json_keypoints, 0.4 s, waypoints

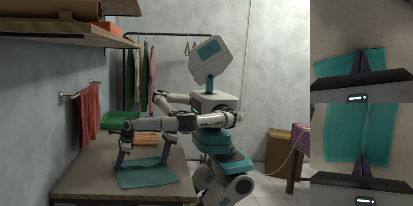R 359 155 755, 23 12 -97, 13 -99 -9, 4. L 609 188 751, 25 -18 -95, 10 -97 20, 5. Base. Camera 576 1396 1349, -12 -97 -20, -99 12 3
{"right": {"points": [331.6, 141.4, 871.2, 357.2, 167.4, 756.3, 360.5, 143.3, 754.1]}, "left": {"points": [578.9, 208.9, 865.5, 609.9, 175.5, 753.7, 607.4, 200.2, 748.5]}, "base": [0.0, 0.0, 0.000]}

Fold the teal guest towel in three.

{"right": {"points": [331.8, 142.2, 868.2, 357.3, 169.2, 753.4, 360.9, 143.4, 751.1]}, "left": {"points": [578.7, 209.5, 862.1, 609.8, 175.4, 750.5, 607.1, 201.3, 745.0]}, "base": [0.0, 0.0, -0.001]}
